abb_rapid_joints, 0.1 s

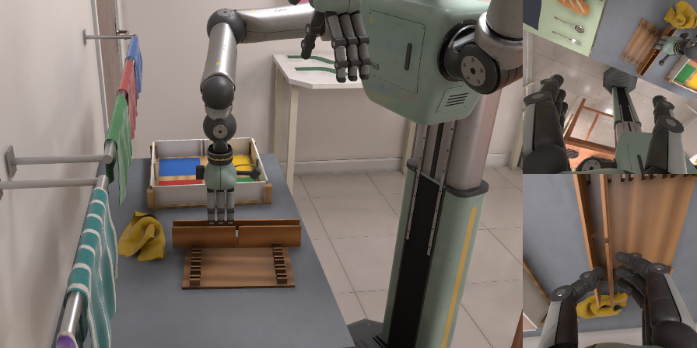R joints 87 21 -107 90 -72 -2 91, 528 -93 104, 0 1 -100, 38 92 0, 18, tips 0 -19 145, 23 17 147, 0 17 146, -23 17 147. L joints 163 25 -133 105 -77 60 -120, 445 197 552, 0 0 -100, 0 -100 0, 126, tips 0 76 145, 23 -74 147, 0 -74 147, -23 -74 147. Torso joints 812. Base. Camera 993 1001 800, -42 -79 -44, -89 45 3
T_ROB_R: MoveAbsJ [87.5,21.5,-106.7,90.0,-72.0,-2.3,90.9], vmax, fine, tool0;
T_ROB_R: g_MoveTo 18.4;
T_ROB_R: Set_thumb [0.0,-18.8,144.9];
T_ROB_R: Set_index [23.0,16.6,146.5];
T_ROB_R: Set_middle [0.0,17.3,146.5];
T_ROB_R: Set_ring [-23.0,16.9,146.6];
T_ROB_L: MoveAbsJ [163.4,25.4,-133.1,104.5,-76.7,59.7,-119.7], vmax, fine, tool0;
T_ROB_L: g_MoveTo 126.1;
T_ROB_L: Set_thumb [0.0,75.7,144.9];
T_ROB_L: Set_index [23.0,-74.0,146.6];
T_ROB_L: Set_middle [0.0,-74.0,146.6];
T_ROB_L: Set_ring [-23.0,-74.0,146.6];
Set_torso [811.7];
Set_base [0.0,0.0,0.0];

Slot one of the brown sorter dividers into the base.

T_ROB_R: MoveAbsJ [86.9,20.4,-107.3,88.6,-71.4,-2.8,91.6], vmax, fine, tool0;
T_ROB_R: g_MoveTo 18.8;
T_ROB_R: Set_thumb [0.0,-18.5,144.9];
T_ROB_R: Set_middle [0.0,17.1,146.4];
T_ROB_R: Set_ring [-23.0,16.9,146.8];
T_ROB_L: MoveAbsJ [163.9,24.9,-133.5,104.0,-76.8,60.4,-120.3], vmax, fine, tool0;
Set_torso [807.5];
